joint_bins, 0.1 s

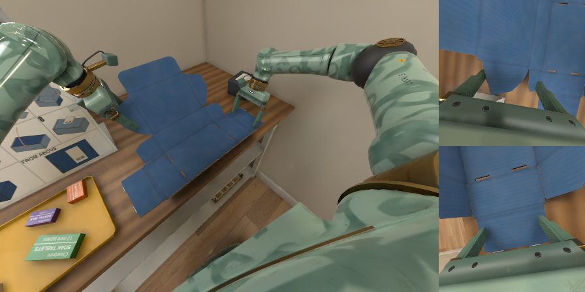R joints 108 57 -113 75 146 -86 -70, 549 -367 817, -9 37 -92, 97 23 0, 108. L joints 91 15 -61 74 109 -110 4, 633 42 937, 17 -29 -94, -98 -12 -14, 105. Torso joints 217. Base. Camera 183 -35 1242, 52 -30 -80, -49 -87 0

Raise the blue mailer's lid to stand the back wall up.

128 128 128 128 128 128 128 251 132 133 125 145 136 125 145 240 128 128 128 128
